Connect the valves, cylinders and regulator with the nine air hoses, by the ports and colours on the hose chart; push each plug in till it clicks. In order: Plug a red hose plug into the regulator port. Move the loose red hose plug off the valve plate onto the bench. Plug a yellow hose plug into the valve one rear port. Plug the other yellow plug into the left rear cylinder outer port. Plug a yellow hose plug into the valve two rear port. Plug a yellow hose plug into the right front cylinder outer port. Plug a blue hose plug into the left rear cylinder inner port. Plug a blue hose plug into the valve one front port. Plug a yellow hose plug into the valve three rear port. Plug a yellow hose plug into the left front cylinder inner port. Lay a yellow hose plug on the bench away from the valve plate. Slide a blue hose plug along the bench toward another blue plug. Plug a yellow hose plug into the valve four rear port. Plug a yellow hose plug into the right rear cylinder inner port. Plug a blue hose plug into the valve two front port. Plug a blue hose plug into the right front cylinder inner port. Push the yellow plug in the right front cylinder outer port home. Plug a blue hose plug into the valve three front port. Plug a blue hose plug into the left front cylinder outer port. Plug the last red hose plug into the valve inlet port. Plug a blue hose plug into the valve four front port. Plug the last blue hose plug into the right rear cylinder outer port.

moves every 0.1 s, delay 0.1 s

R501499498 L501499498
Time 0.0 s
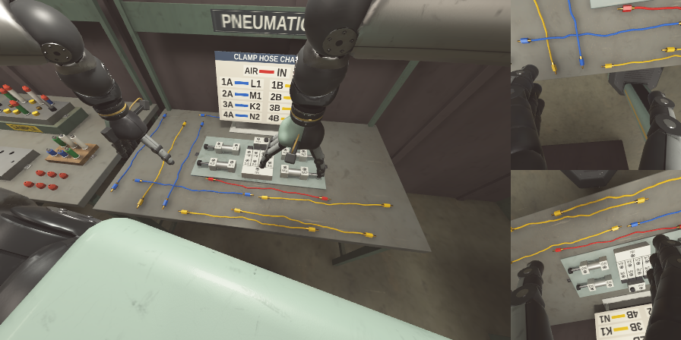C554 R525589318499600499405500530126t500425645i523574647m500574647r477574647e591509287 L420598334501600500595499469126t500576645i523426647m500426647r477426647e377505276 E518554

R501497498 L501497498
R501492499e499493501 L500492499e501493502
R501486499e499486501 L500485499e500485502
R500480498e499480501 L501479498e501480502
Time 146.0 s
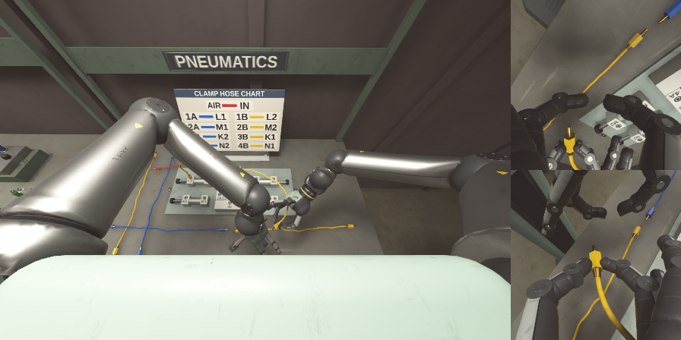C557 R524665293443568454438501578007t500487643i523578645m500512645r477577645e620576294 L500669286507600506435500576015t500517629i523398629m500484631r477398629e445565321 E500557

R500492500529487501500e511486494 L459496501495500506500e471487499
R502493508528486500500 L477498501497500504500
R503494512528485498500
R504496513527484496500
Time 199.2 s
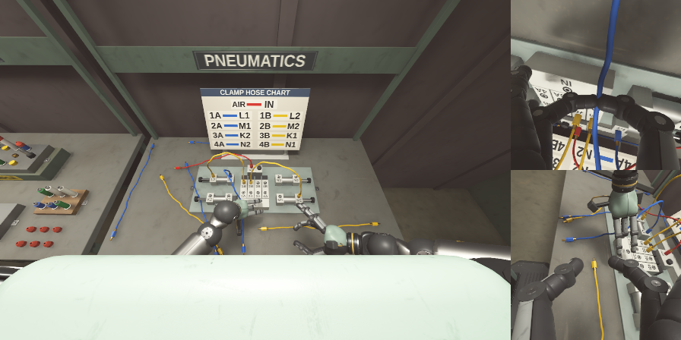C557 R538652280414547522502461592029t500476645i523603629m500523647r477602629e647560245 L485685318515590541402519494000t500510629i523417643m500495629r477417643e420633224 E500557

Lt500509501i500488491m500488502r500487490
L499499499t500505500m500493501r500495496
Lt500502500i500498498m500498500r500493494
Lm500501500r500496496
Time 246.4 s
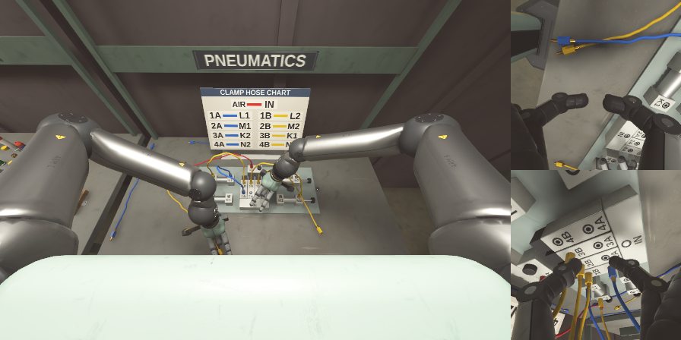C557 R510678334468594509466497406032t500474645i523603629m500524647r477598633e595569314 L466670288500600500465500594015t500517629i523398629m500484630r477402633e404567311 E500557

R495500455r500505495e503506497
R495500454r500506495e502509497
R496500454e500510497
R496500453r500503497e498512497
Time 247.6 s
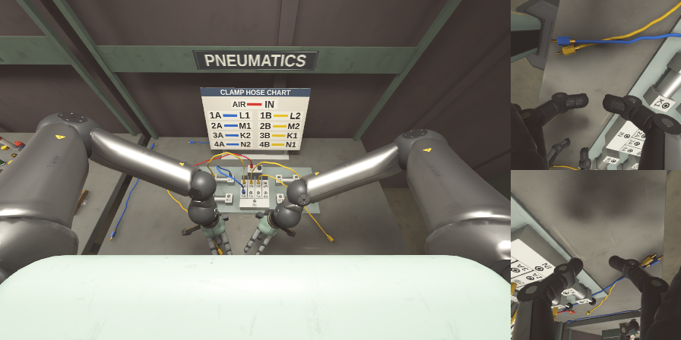C557 R506678293468594508466497406031t500475645i523603629m500524647r477603629e595577312 L467670289500600500465500594015t500517629i523398629m500484630r477402633e404567311 E500557

R500499498t500493503m500507502
Rt500476505m500523504
Rt500464503m500540502
Rt500459498m500542497
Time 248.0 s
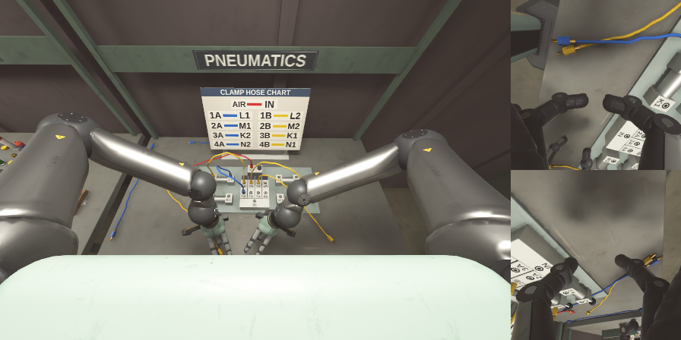C557 R506678293468594508466497406057t500463649i523603629m500537651r477603629e595577312 L467670289500600500465500594015t500517629i523398629m500484630r477402633e404567311 E500557

Rm500529495
hold
Rt500489497
hold
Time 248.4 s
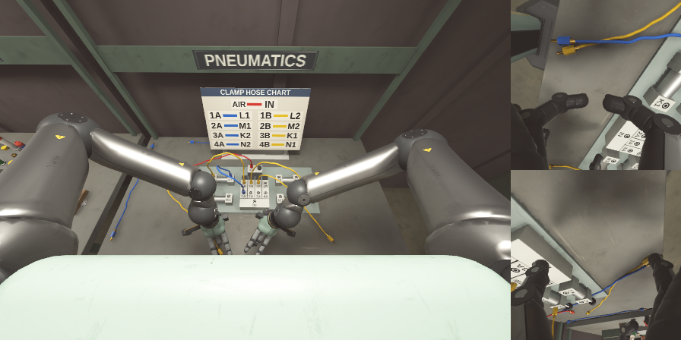C557 R506678293468594508466497406125t500430646i523603629m500573647r477603629e595577312 L467670289500600500465500594015t500517629i523398629m500484630r477402633e404567311 E500557

Rt500496499
Lt500501502m500499502
Lt500511510m500489509
Lt500531518m500469517
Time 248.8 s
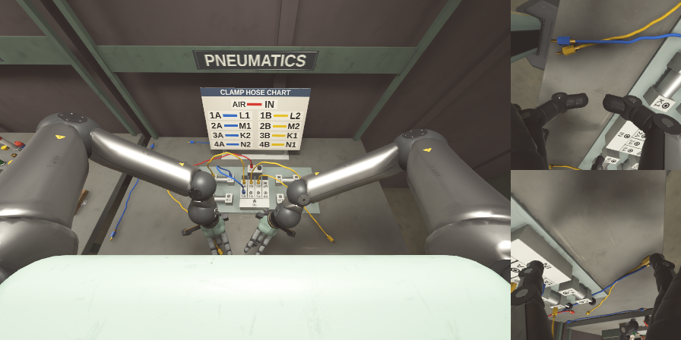C557 R506678293468594508466497406126t500424645i523603629m500573646r477603629e595577312 L467670289500600500465500594017t500518630i523398629m500483632r477402633e404567311 E500557

Lt500549516m500452515
Lt500546507m500455506
Lt500530500m500471499
Lt500517496
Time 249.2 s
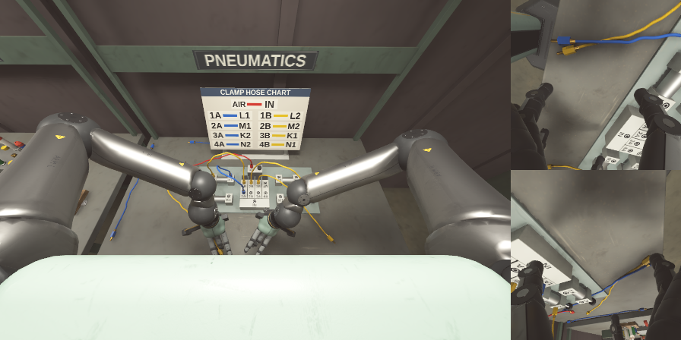C557 R506678293468594508466497406126t500424645i523603629m500573646r477603629e595577312 L467670289500600500465500594112t500564648i523398629m500434648r477402633e404567311 E500557

hold
hold
R522503498498504498500t500503500m500497500 L507496498502487497500t500499500m500502500
R543506496496508496500t500506500m500493500 L513493496503474493500t500495500m500506500
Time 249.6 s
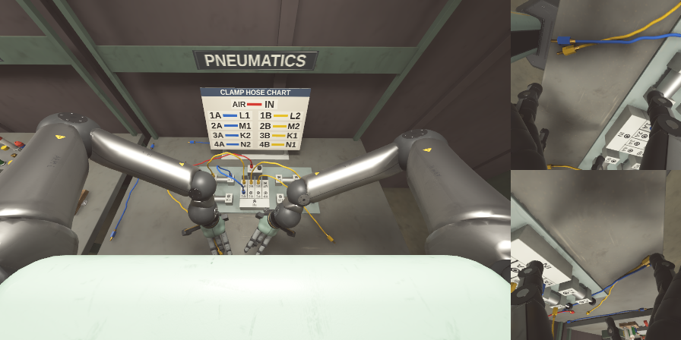C557 R510679293470595508464496407126t500425645i523603629m500573647r477603629e598577311 L468670288502600501458500591126t500574645i523398629m500427647r477402633e405567311 E500557

R551506494495509496500t500509500m500490500 L516492495503470491500t500491500m500509500e490504494
R552506494495509496500t500510500m500490500 L516492495503469490500t500490499m500510499e491504494
R551506495495509496500t500510500m500490500 L515492496501469490500t500491499m500510499
R549506496495510495500t500508499m500490500 L514493496500470489500t500492500m500510500
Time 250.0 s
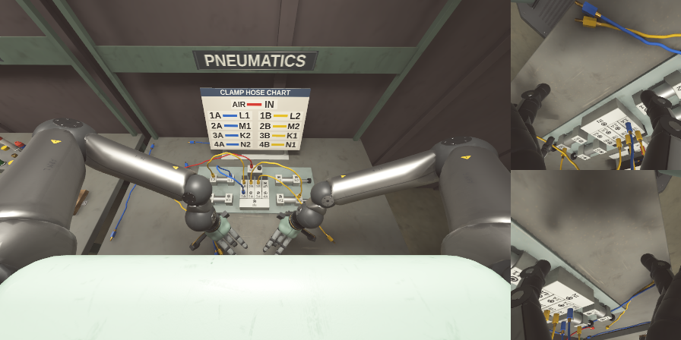C557 R530681292476597505452492412109t500435646i523603629m500562647r477603629e610574304 L473667288512599507426504567109t500564645i523398629m500438647r477402633e401569309 E500557

R549506496496510495500t500507499m500489500e534495468 L515493496500470489500t500493500m500510500
R549507495496509495500t500506499m500489500 L514493496499470489500t500494500m500511500
R551507494496509495500t500507500m500489498 L515492495498470488500t500493500m500512500
R550507495496510495500t500508500m500488493e524493469 L515492496497470487500t500493500m500512500
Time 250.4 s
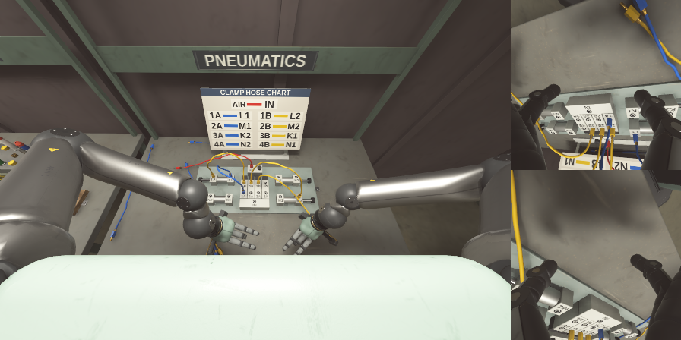C557 R552685290483599501440491421088t500443645i523603629m500549647r477603629e626571290 L480664287523596514405519527088t500557645i523398629m500451647r477402633e398573306 E500557

R550507496496510494500t500508500m500488489e523496467 L515492496496471486500t500492500m500512500
R551506496496510494500t500509499m500489486e520493469 L515492495495471486500t500492500m500511500
R550506495497510495500t500509496m500490490e516490474 L514493495494472486500t500491500m500511500e486511484
R546506496497509495500t500509493m500491495 L514493495494473485500t500491500m500512500e483512480
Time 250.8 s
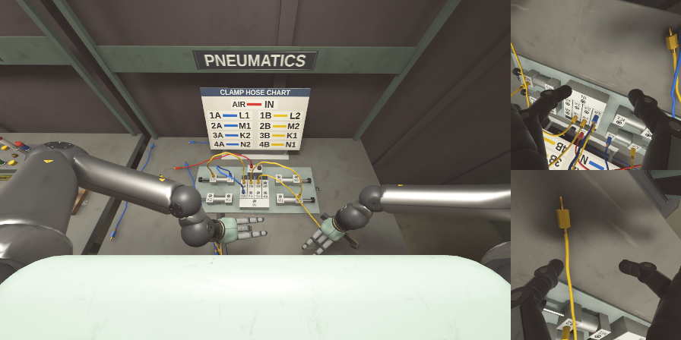C557 R574688289491600497428492431063t500452645i523603629m500532634r477603629e636568276 L487660286534592520409537483067t500549645i523398629m500464647r477402633e393578301 E500557

R528504496498506496500t500509490m500490499 L515492496493473485500t500491500m500511500e482516478
R509500498t500510488m500489500 L515492496492473484500t500491500m500505500e482517474
Rt500510490m500490500 L515492495491473483500t500490500m500504500e481517470
Rt500509494m500495500 L515492495490474483500t500489500e482519467
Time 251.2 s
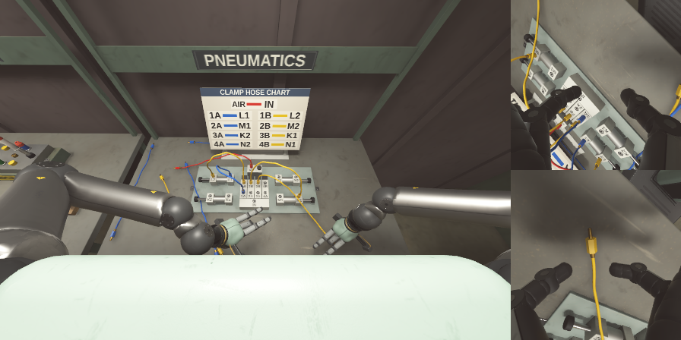C557 R585689288495600496423493437038t500465633i523603629m500521631r477603629e640565270 L493657285544586526435551444046t500539645i523398629m500475647r477402633e387584293 E500557

Rt500507498m500496500 L515492495489475483500t500488500e485520467
R499500499t500506500 L515492495489476483500t500496499m500507499e489521467
Rt500506500 L516492496489476482500t500486496i500504503m500522492r500498498e493521470
Rt500507500 L516492496488476481500t500497499i500500499m500499500r500495496e497521472
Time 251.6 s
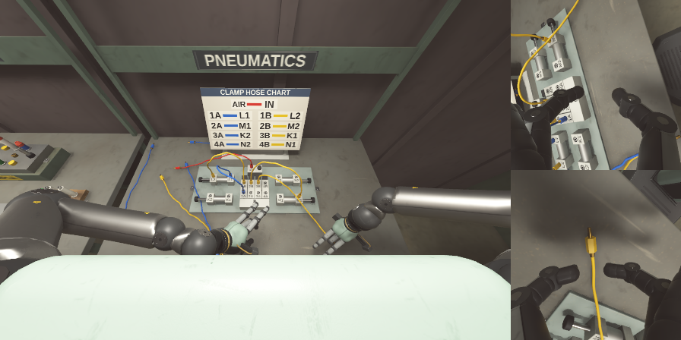C557 R584689288495600496423493437025t500473629i523603629m500516631r477603629e640565270 L500654284554578531474551418031t500529645i523398629m500480646r477402633e382593280 E500557

L515492497487477481500t500497501i500499499e500521474
Rt500505500 L514492497488479482500t500501501e503520478
Rt500505500 L509495498493488489500e503512487
Rt500500499m500499499 L503498499498496496500e501504494
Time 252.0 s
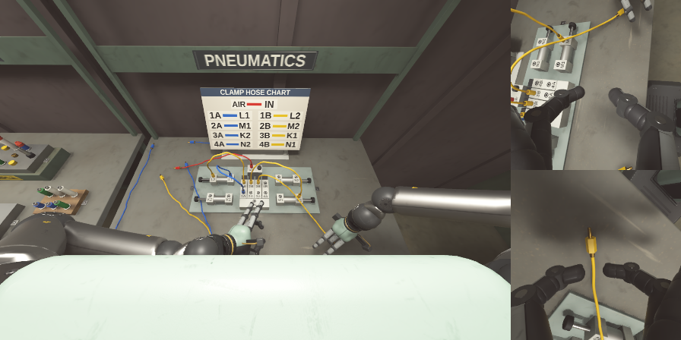C557 R584689288495600496423493437018t500479629i523603629m500515631r477603629e640565271 L506651283562570537515536408029t500525645i523398629m500478646r477399631e382602269 E500557

Rt500502498i500499501m500495497r500498502
Rt500501500i500500499m500501500r500501500
Rt500501500i500499500m500499500r500500501
Rt500502500i500501499m500502501r500500499
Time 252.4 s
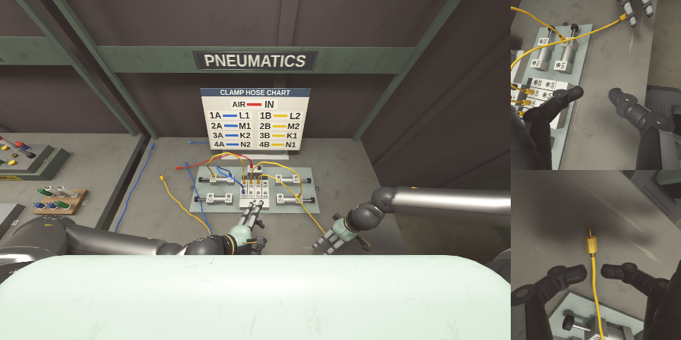C557 R584689288495600496423493437015t500481628i523601630m500514630r477603629e639566271 L507651283562569537516535408030t500525645i523398629m500477646r477398630e382603268 E500557

Rt500502500i500502498 L499499497
R498499499i500503498r500501499
Ri500504497
R499499499i500503497
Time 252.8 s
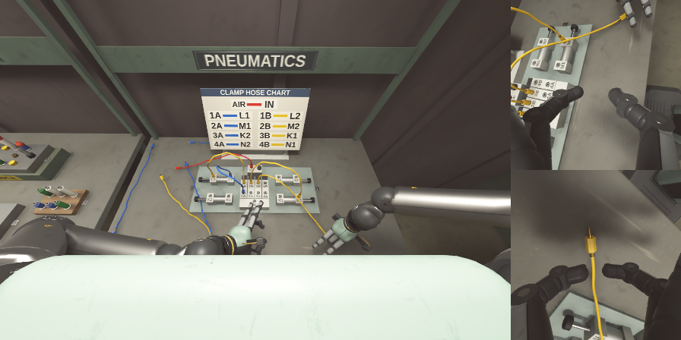C557 R584689288495600496423493437014t500483629i523601631m500515630r477603629e639566271 L506651283562569537516535408030t500525645i523398629m500477646r477398630e382603267 E500557

hold
hold
R508518490i500503497
R515534483500499500500
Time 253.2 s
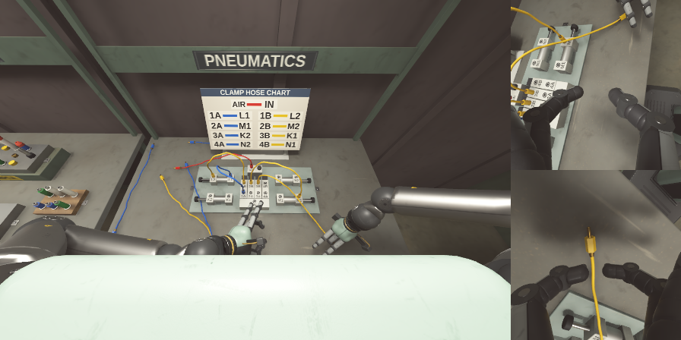C557 R584690288495600496423493437014t500483629i523600631m500515630r477603629e639566271 L507651283562569537516535408030t500525645i523398629m500477646r477398630e382603267 E500557

R513531485e500515492
R506519493e499513494
R502514497i500503497e497510500
R499512499e496507505
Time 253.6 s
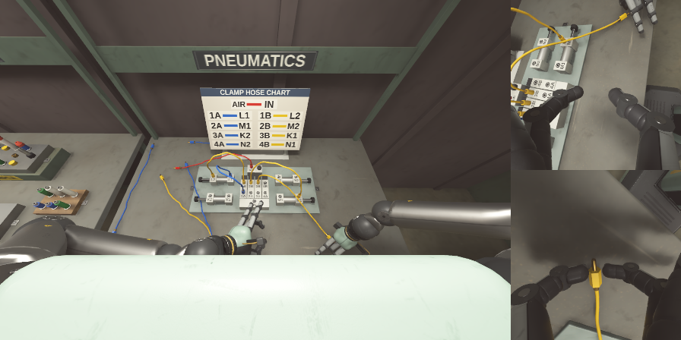C557 R589702283495600495424493436014t500483629i523601631m500515630r477603629e639571268 L506651283562569537516535408030t500525645i523398629m500477646r477398630e382603267 E500557

R499507499 L499500499
R499502500
hold
hold
Lr500502501
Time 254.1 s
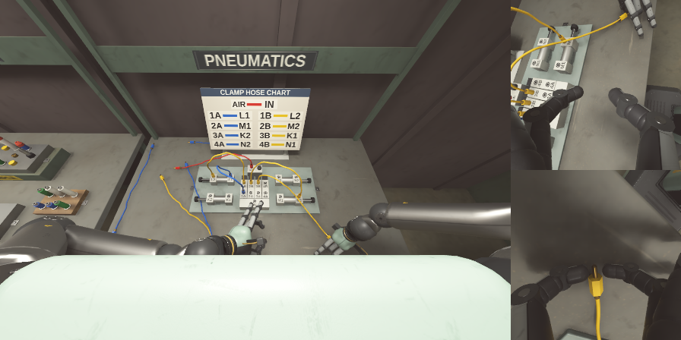C557 R589705283495600496424493436014t500483629i523601631m500515630r477603629e638573270 L507651283562569537516535408030t500525645i523398629m500477646r477398630e382603267 E500557

Lr500509507
Lr500513510
Lr500507505
Lr500512507
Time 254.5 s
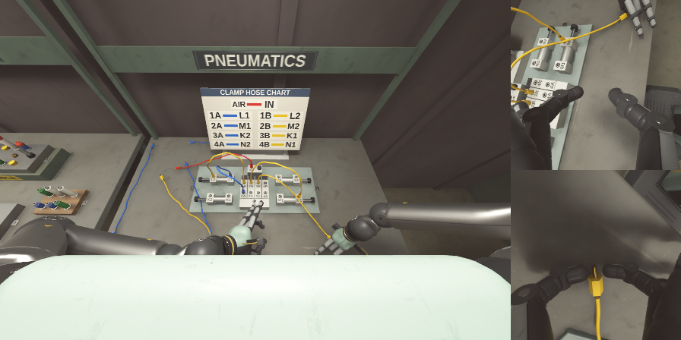C557 R589705283495600496424493436014t500483629i523601631m500515630r477603629e638573270 L507651283562569537516535408030t500525645i523398629m500477646r477411640e382603267 E500557

hold
Lr500505503
Lr500498499
Lr500497498
Lr500499499
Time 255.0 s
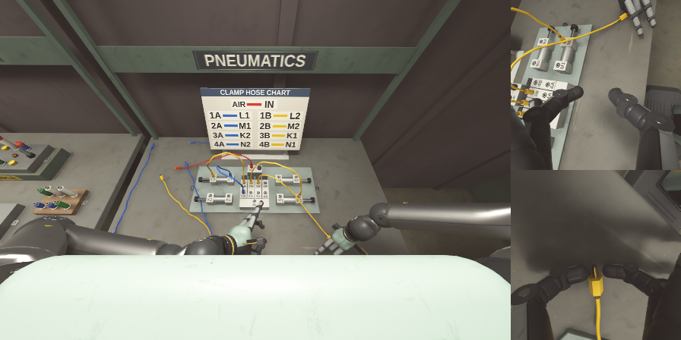C557 R589705283495600496424493436014t500483629i523601631m500515630r477603629e638573270 L507651283562569537516535408030t500525645i523398629m500477646r477422647e382603267 E500557

Lr500499499
Lr500496498
Rt500502500i500502498m500499500 Lr500494497
Rt500505500m500496500
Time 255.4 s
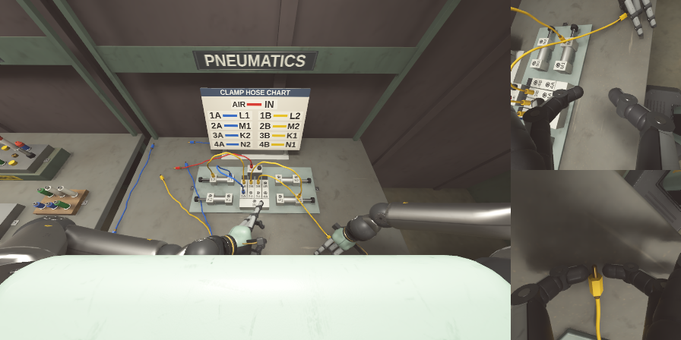C557 R589705283495600496424493436014t500483629i523601631m500515630r477603629e638573270 L507651283562569537516535408030t500525645i523398629m500477646r477426648e382603267 E500557

Lr500497498
Rt500504500m500496500
Rt500504500m500496500
Rm500496500 Lr500495498
